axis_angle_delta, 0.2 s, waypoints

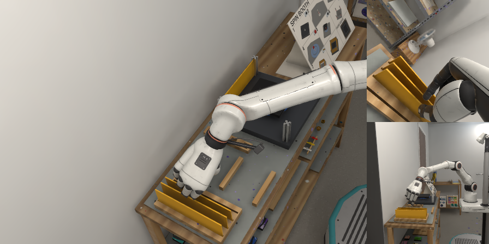R 622 563 132, 35 -5 -94, -1 100 -6, 2, tips 21 49 176, 23 83 178, 9 62 106, -14 57 94, -31 55 85. Base. Camera 158 1031 1159, 47 -48 -74, -81 -57 -15

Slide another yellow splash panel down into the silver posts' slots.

position: 0.0 0.3 -3.0; gripper: 0.1; thumb: 0.0 0.1 0.0; index: 0.1 0.0 0.0; middle: 0.0 0.0 0.0; ring: 0.0 0.0 -0.1; little: 0.1 -0.1 0.0
base: 0.0 -0.1 0.0
